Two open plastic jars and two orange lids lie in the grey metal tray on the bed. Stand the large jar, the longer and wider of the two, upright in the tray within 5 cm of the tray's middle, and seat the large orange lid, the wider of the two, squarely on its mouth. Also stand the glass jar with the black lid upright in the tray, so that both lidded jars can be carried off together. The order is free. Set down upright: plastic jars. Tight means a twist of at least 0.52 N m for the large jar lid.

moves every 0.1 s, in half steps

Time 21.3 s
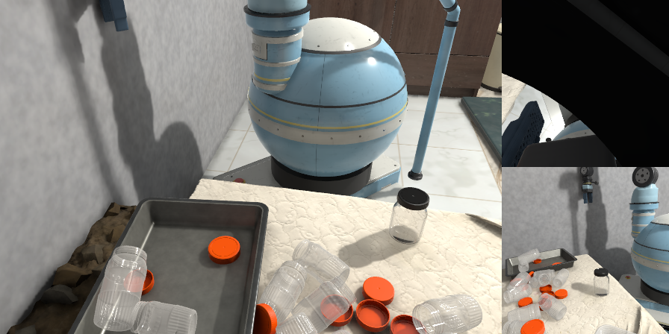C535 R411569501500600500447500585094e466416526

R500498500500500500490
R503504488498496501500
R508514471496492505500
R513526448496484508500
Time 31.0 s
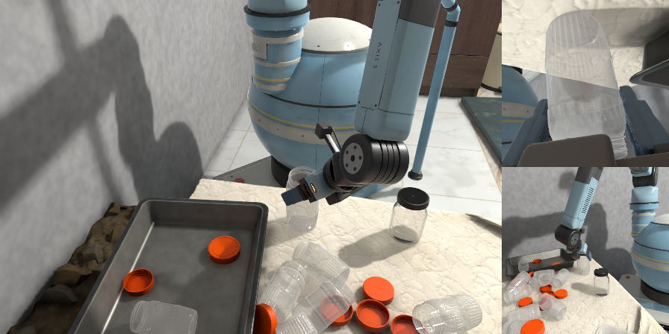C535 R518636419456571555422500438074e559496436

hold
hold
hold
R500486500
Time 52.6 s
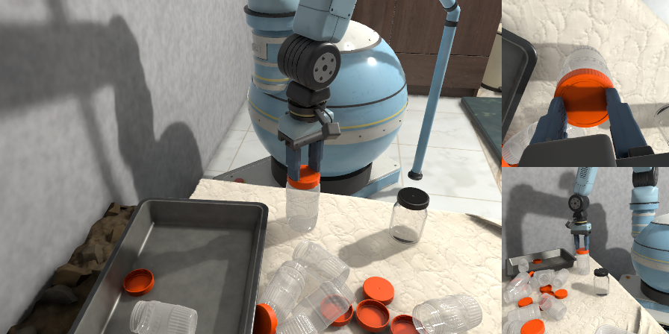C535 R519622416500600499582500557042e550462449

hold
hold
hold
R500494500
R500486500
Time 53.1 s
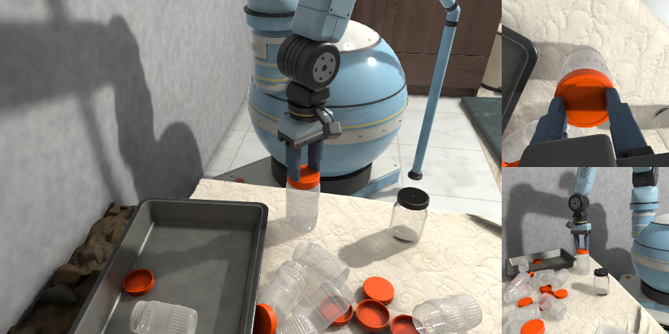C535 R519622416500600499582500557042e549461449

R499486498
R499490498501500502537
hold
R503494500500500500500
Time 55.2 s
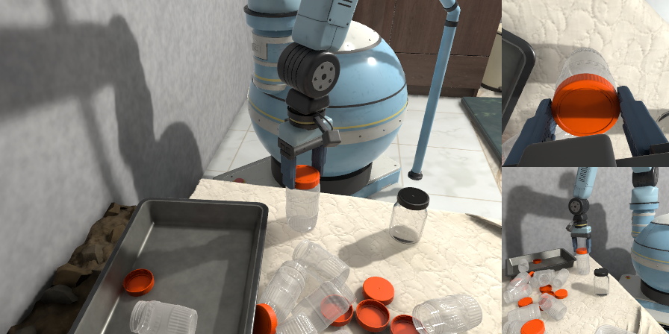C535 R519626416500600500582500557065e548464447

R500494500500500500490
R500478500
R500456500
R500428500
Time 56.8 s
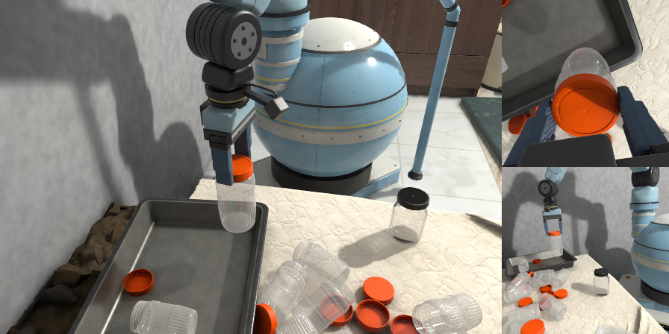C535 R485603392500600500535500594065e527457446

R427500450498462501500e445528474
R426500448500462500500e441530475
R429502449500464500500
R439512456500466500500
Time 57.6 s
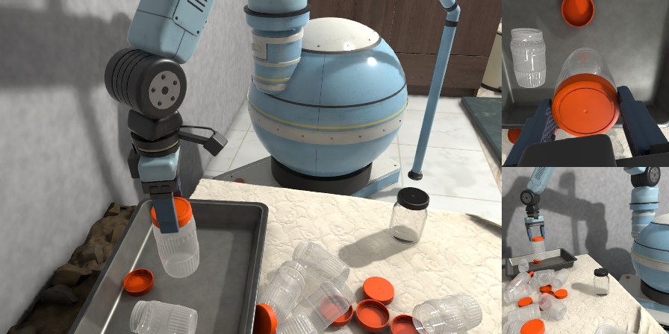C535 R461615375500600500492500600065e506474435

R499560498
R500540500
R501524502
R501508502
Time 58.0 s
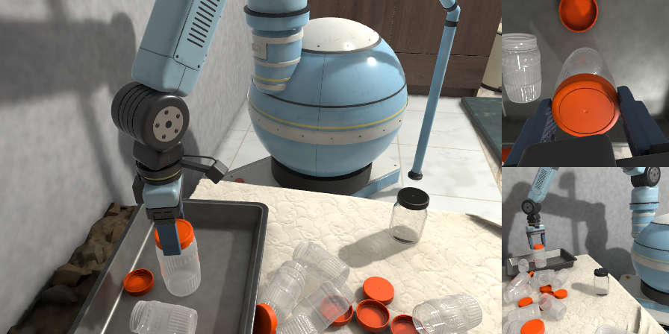C535 R460625375500600500492500600065e504481432

hold
hold
R501500502502500499517
hold
hold
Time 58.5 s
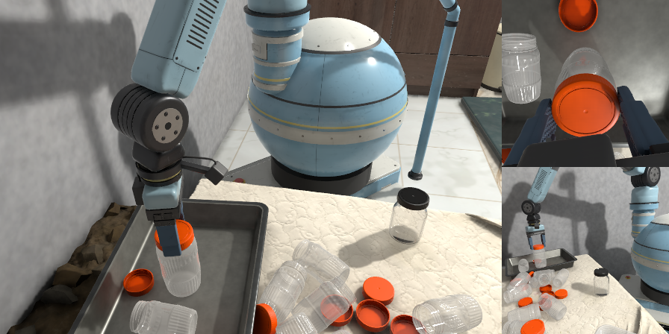C535 R460625375500600500492500600067e504481432

R501500502500500500500
hold
hold
R500486500
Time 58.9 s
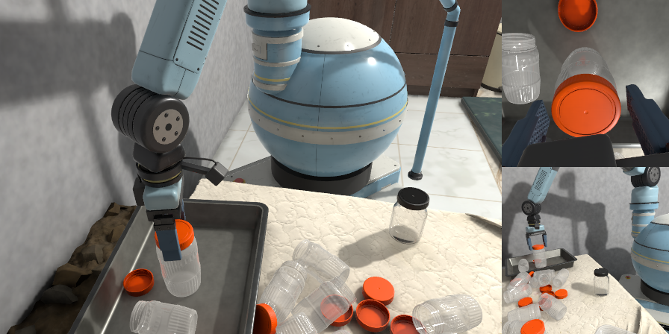C535 R460626375500600500492500600082e504481431

R501466502
R516452505500494500510
R538448511500486500500
R565460516500476500500
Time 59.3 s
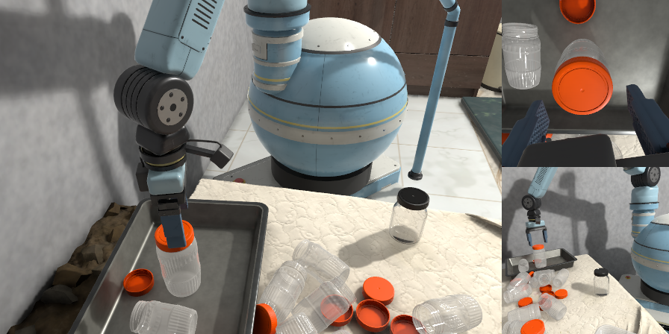C535 R464617376500600500487500599087e506474435

R586478525500468500500e546462521
R599492528500464500500
R602496528500462500500
R602496528500462500500
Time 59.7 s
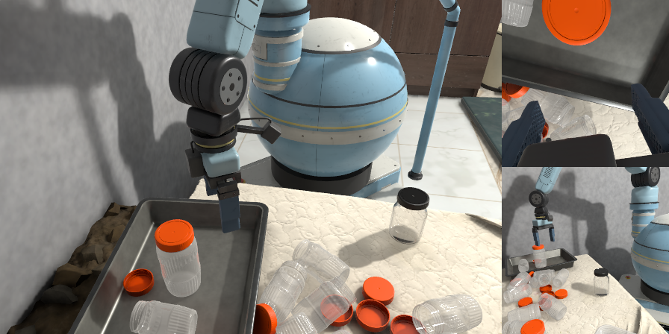C535 R484615381500600500463500593092e516466439

R602496528500464500500
R602496528500464500500
R602498528502462499500
R602496528502462499500
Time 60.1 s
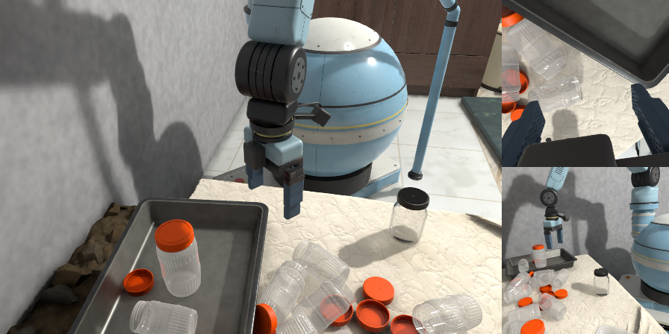C535 R506615387500600500438500579092e525461443

R602496528500462500500
R602496528500464500500
R602496528500464500500
R602496528500462500500e556492521
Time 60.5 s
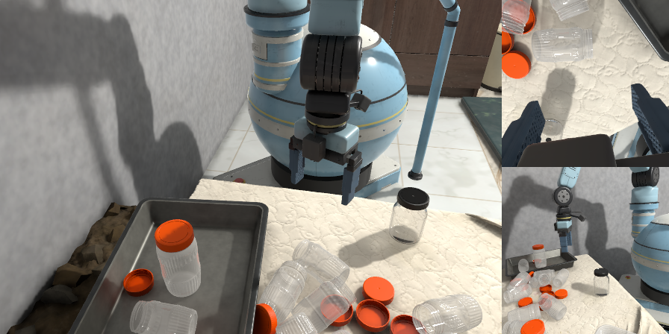C535 R525615392500600500421500562092e535458447

R602496528500462500500
R599496528500464500500
R599496528500464500500
R603498530502462499500
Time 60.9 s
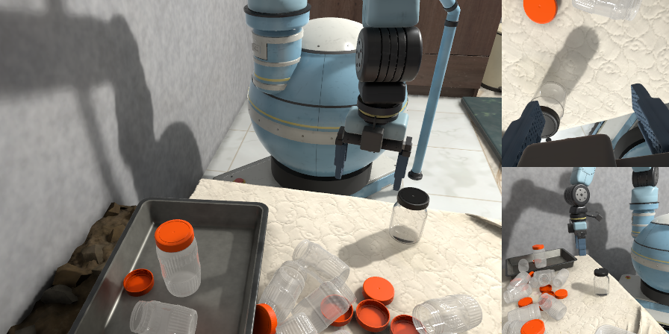C535 R549614399500600500406500534092e547457452

R602496528502462499500
R595502526500464500500
R582514523500468500500
R558526517500478500500
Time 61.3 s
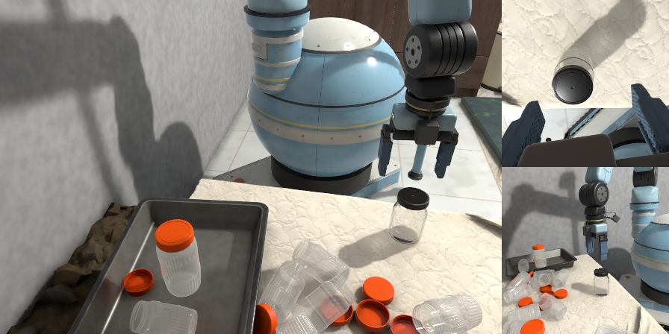C535 R569616405500600500400500508092e557458455

R530534510500490500500
R512530503
R503514500
hold
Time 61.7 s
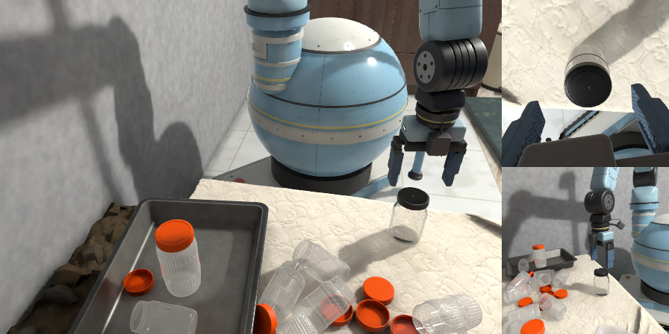C535 R574622406500600501400500503092e560463453

hold
R497512500
R497530500499500498500
R497548500
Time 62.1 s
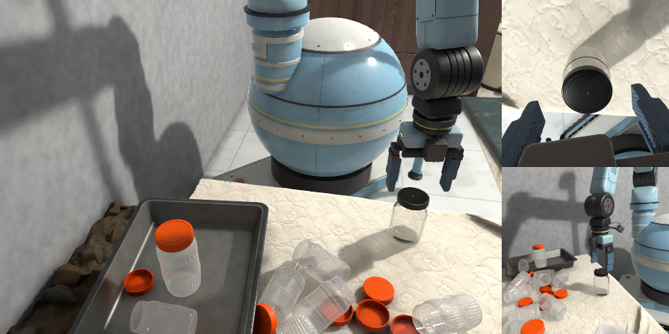C535 R573626406501600500400501504092e560465452

R496560501
R497562500
R498556501
R500544500
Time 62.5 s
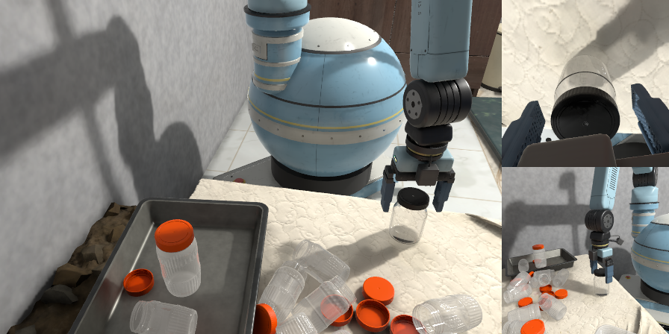C535 R573639406501600500400501504092e561475446

R500530500
R500514500
hold
hold
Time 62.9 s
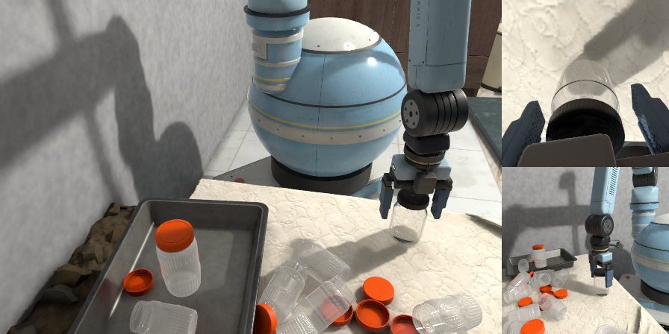C535 R572642406501600500400501504092e561479444

R500498500500500500460
R500498500500500500460
R501498502500500500460
R501498502500500500460
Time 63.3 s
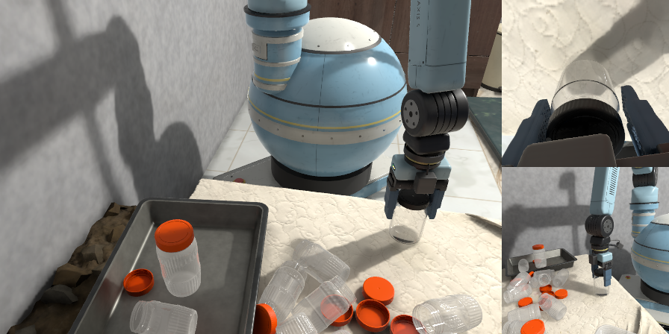C535 R573642406501600500400501504068e561479444

R500498500500500500460
R500498500500500500460
R500494500500500500490
R500476500500500500490
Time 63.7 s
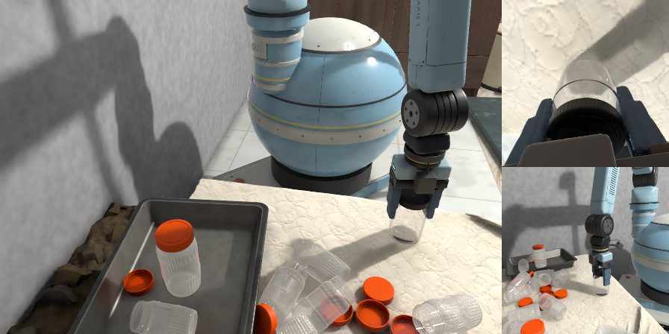C535 R573642406501600500400501504063e561479444

R500454500498500501490
R500424500
R499402498500500500500
R484392499
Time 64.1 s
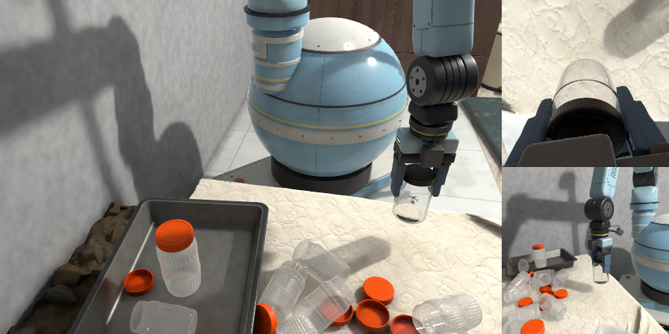C535 R572625406501600499400501503063e560467450

R466400498e470424540
R435428497500504500500
R407458493500506500500
R391484492500506500500
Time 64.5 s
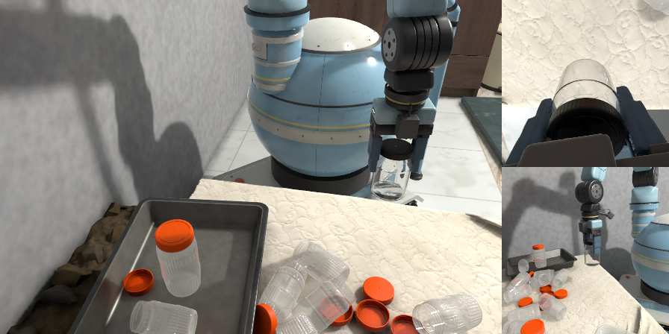C535 R556612405501600499400501506063e550454455

R390498493501506502500
R388504492501506502500
R388504492500506500500
R387504493500506500500
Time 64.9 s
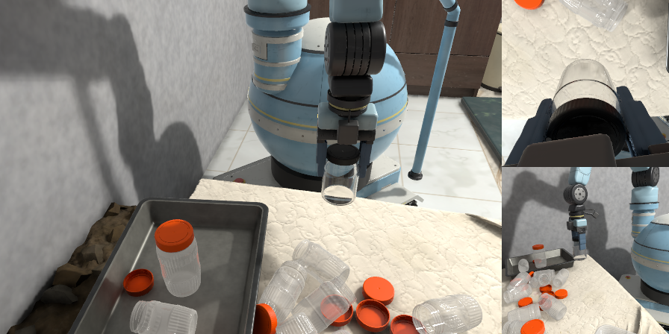C535 R532613403500600500401501511063e533453451

R390504493500506500500
R390504493500506500500
R390504493500506500500
R388502492500506500500
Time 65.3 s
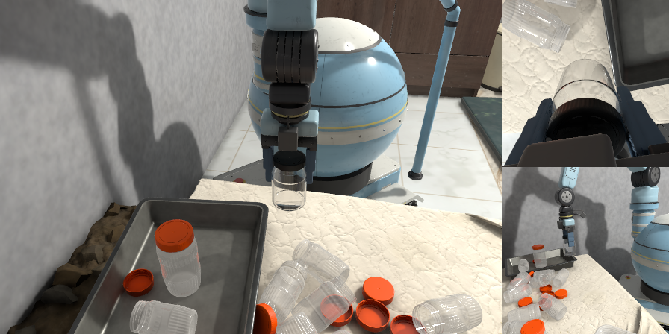C535 R508615402501600500401501515063e516454447

R388502492498506501500
R390504493498506501500
R394512495500506500500
R408532494500506500500
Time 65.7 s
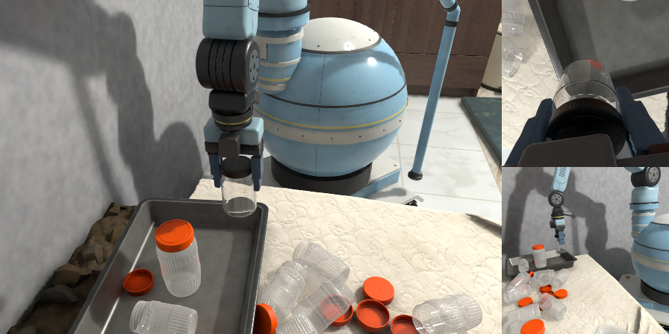C535 R484618400501600499402501520063e498457446

R431552495
R460572497
R484580499
R498572501
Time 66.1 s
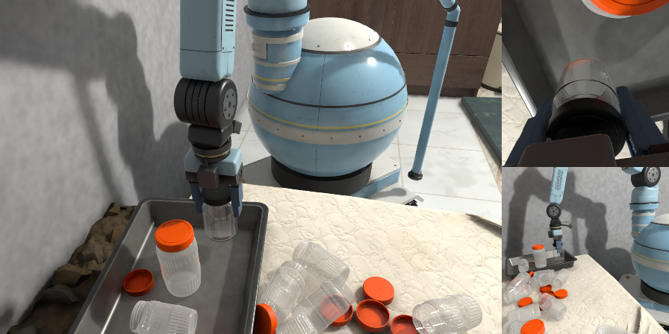C535 R477634400501600499402501520063e489469439

R500556500
R500536500
R500520500
R501508502
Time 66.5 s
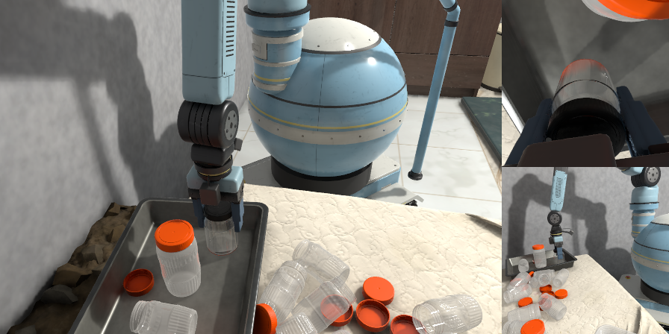C535 R477641399500600499402501520064e488477435

hold
hold
R500496500
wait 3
R501498502500500500523
hold
hold
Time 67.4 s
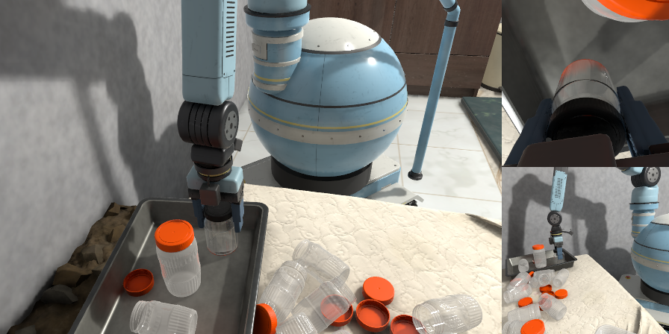C535 R477641399500600499402501520069e488478435

hold
hold
hold
R500492500
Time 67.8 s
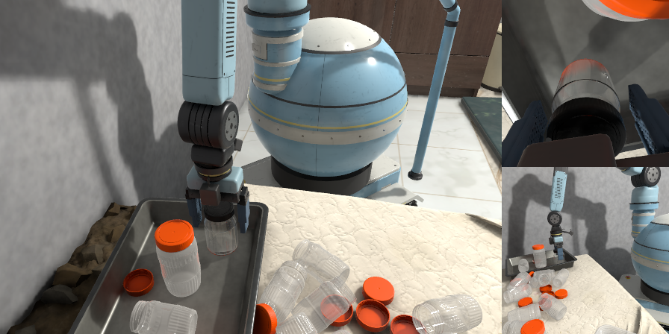C535 R477642400500600499402501520086e488478435

R500478500
R501460502
R501440502
R501424502
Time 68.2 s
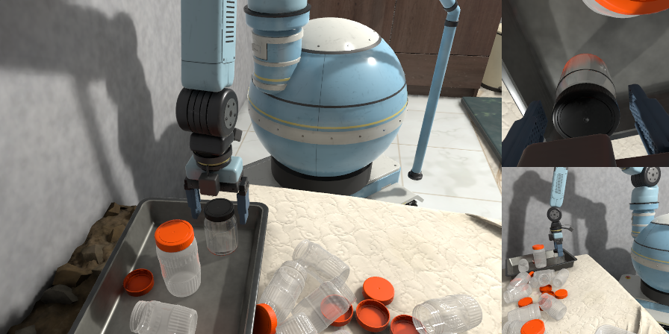C535 R477634400500600499402501520086e489471438

R502412503
R502412509
R503418518
R506432521
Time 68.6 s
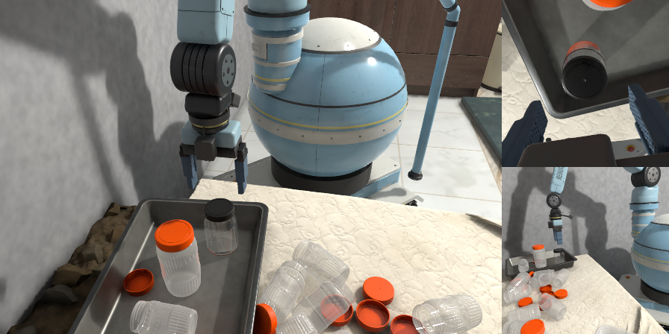C535 R477616402500600499402501520086e491457447

R506450518
R502470513
R503486508
R501494502
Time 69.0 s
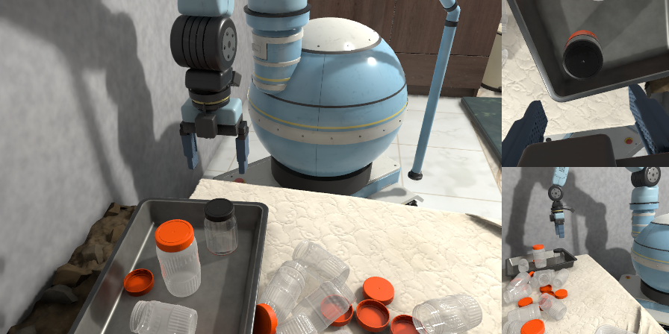C535 R478609405500600499402501520086e492451452

hold
hold
hold
hold
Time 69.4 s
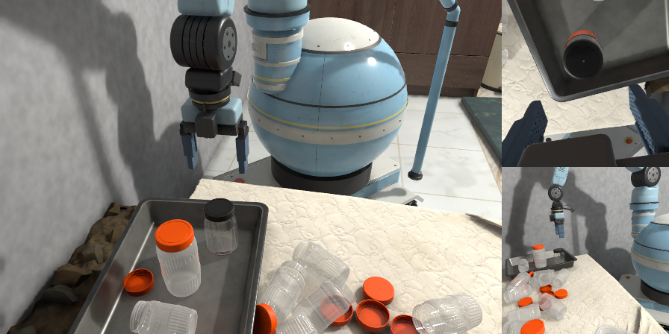C535 R478609404500600499402501520086e492451452

hold
hold
hold
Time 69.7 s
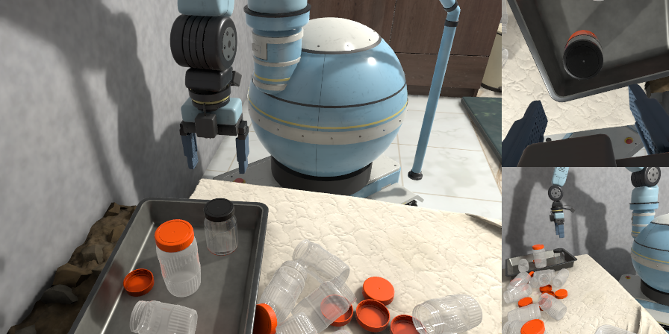C535 R478609404500600499402501520086e492451452

hold
hold
hold
hold
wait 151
done
